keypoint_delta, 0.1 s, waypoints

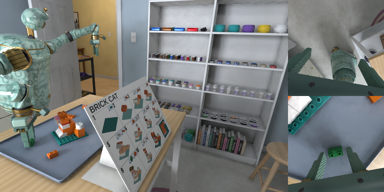R -466 435 632, 0 100 -1, 24 -1 -97, 48. L -416 187 1585, -1 100 0, 42 1 -91, 110. Base. Camera 462, 1 34 94, 100 -2 0

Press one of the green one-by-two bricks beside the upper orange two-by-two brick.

R500499500512500454488501547 L500501500499500500500501501 B500500500
